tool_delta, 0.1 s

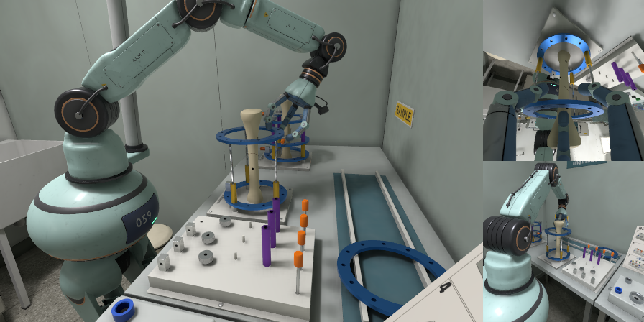R 98 169 722, -55 82 -18, -12 -29 -95, 53, tips 0 -35 146, 30 17 146, -30 17 146. Base. Camera 349, -2 33 94, 100 6 0

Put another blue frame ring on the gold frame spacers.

R500500509500500500501t500499500i500500500m501500500 B500500500
